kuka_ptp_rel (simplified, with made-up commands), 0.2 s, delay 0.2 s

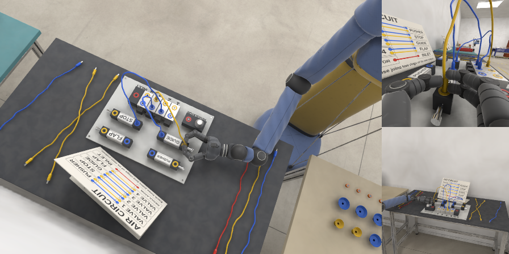R joints 6 6 -5 81 69 -10 95, 744 -590 73, 42 -91 -9, -91 -42 0, 5, tips 0 -16 158, 15 8 160, -15 14 160. Torso joints 921. Base. Camera 1057 -478 1251, -32 -10 -94, -56 82 10

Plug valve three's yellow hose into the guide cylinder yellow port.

PTP_REL {A1 0.02, A2 0.01, A3 0.04, A4 0.03, A5 -0.03, A6 -0.05, A7 -0.06}
GRIP(0.0)
SET_thumb({thumb_x 0.0, thumb_y -2.7, thumb_z 1.5})
SET_index({index_x 0.0, index_y 2.7, index_z 1.4})
SET_middle({middle_x 0.0, middle_y 2.7, middle_z 0.7})
